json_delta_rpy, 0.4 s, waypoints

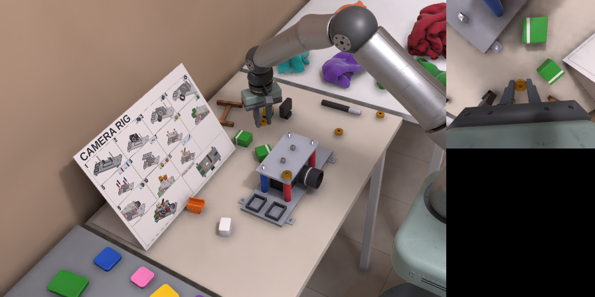R 632 -72 50, 0 0 -100, 64 77 0, 24. Base. Camera -24 941 1063, 47 -57 -68, -83 -55 -10

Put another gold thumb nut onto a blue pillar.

{"arm": {"position": {"x": -37.4, "y": 65.3, "z": 60.7}, "rotation": {"roll": -0.2, "pitch": 0.2, "yaw": -38.1}, "grip": 0.14}}
